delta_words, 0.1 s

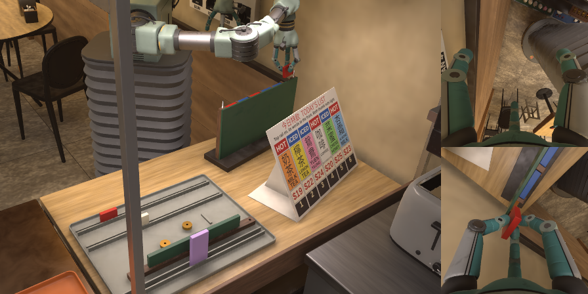R 281 704 1662, 12 99 -1, -71 9 70, 13, tips 0 -17 147, 11 7 146, -11 7 146. L 44 686 1967, 0 100 0, -10 0 -99, 142, tips 0 82 147, 71 -41 147, -71 -41 147. Base. Camera 974, 3 54 84, 100 -5 0

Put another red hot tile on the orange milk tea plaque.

R near 1 close 13t500505498i500496499m500497500 L right 0 tipaway 0 B500500500
